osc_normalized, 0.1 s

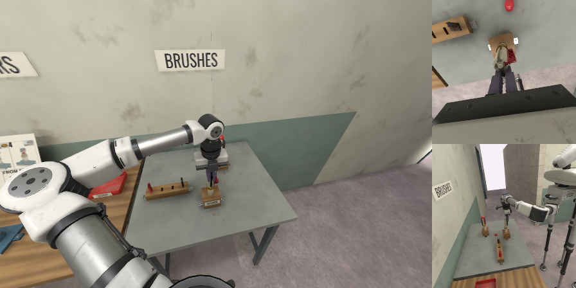R 627 -89 194, 0 1 -100, -1 -100 -1, 8. Base. Camera 255 -20 629, 79 -19 -59, -23 -97 0

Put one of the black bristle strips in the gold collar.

[0.000, 0.001, -0.015, 0.000, 0.000, 0.000, 0.88, 0.000, 0.000, 0.000]
